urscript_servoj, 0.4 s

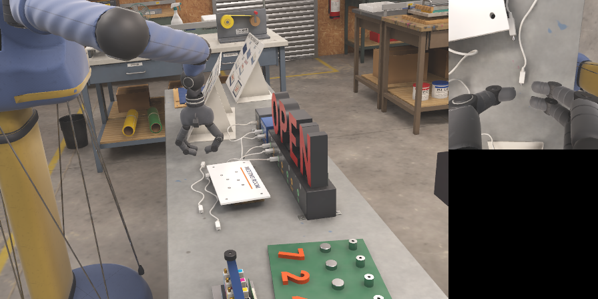R joints 83 59 -105 125 -70 -14 -17, 556 -296 47, 1 8 -100, -98 18 0, 24, tips 0 -24 159, 15 23 160, -15 22 160. Torso joints 851. Base. Camera 496 -1861 673, 8 93 -37, 99 -12 -8
servoj([1.4404, 1.0306, -1.8365, 2.1836, -1.2139, -0.2495, -0.2908])
rq_move(214)
set_thumb([0.000, -0.024, 0.159])
set_index([0.015, 0.023, 0.160])
set_middle([-0.015, 0.022, 0.160])
set_torso([0.851])
set_base([0.000, 0.000, 0.0000])

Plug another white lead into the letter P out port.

servoj([1.3844, 1.0569, -1.8487, 2.1495, -1.1639, -0.2961, -0.3253])
set_thumb([0.000, -0.025, 0.158])
set_index([0.015, 0.024, 0.160])
set_middle([-0.015, 0.023, 0.160])
set_base([0.000, 0.000, -0.0001])
